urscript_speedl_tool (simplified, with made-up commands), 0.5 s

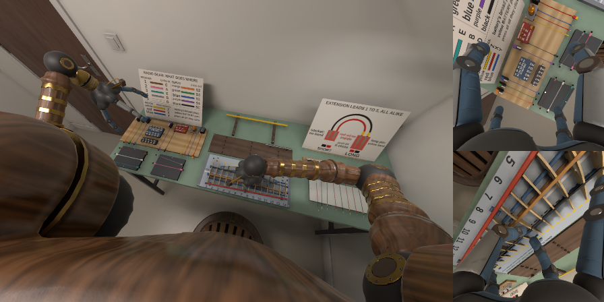R 117 768 294, 6 97 25, 27 -26 93, 16, tips 0 -19 180, 145 0 159, 0 16 179, -142 0 161. L -487 572 562, 32 94 13, 79 -18 -59, 195, tips 0 110 179, 110 0 179, 0 -110 179, -110 0 179. Base. Camera 1635, 0 87 50, 100 0 0

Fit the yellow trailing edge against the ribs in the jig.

right: speedl(in_tool([-0.001, 0.004, -0.018, 0.00, 0.00, 0.00]), a=5)
right: rq_move(238)
right: set_thumb([0.000, 0.004, -0.002])
right: set_index([0.000, 0.000, 0.000])
right: set_middle([0.000, 0.000, 0.000])
right: set_ring([0.000, 0.000, 0.000])
left: speedl(in_tool([0.000, 0.000, 0.000, 0.00, 0.00, 0.00]), a=5)
left: rq_move(0)
left: set_thumb([0.000, 0.000, 0.000])
left: set_index([0.000, 0.000, 0.000])
left: set_middle([0.000, 0.000, 0.000])
left: set_ring([0.000, 0.000, 0.000])
set_base([0.000, 0.000, 0.000])
